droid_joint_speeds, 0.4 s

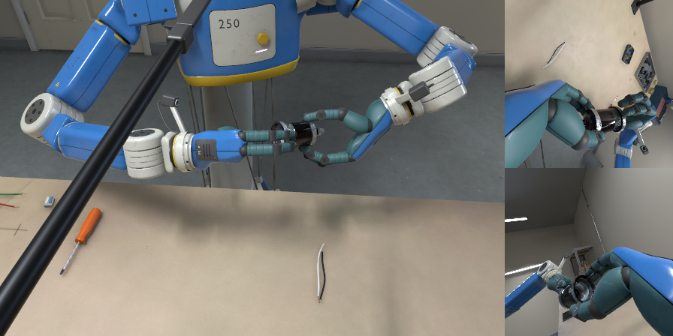R joints 28 50 -24 111 133 -28 -9, 533 -50 268, -16 97 -21, 82 25 51, 58, tips 15 10 125, 21 84 126, 4 83 125. L joints 52 49 -34 98 116 -70 103, 528 10 256, -38 -92 6, -34 20 92, 38, tips 15 -19 124, 21 -71 125, 4 -73 125. Torso joints 646. Base. Camera 1057 -235 742, -69 19 -70, 27 96 0

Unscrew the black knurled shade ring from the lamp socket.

[1.32, 0.97, -1.53, 0.32, -0.33, 0.58, 2.20, 0.40, 0.000, 0.000, 0.000, 0.000, 0.000, 0.000, 0.000, 0.000, 0.000, -0.08, 0.14, 0.02, 0.35, -0.46, 0.34, -0.08, 0.76, 0.000, 0.000, 0.000, -0.001, 0.003, 0.000, 0.000, 0.000, 0.000, 0.005, 0.000, 0.000, 0.000]
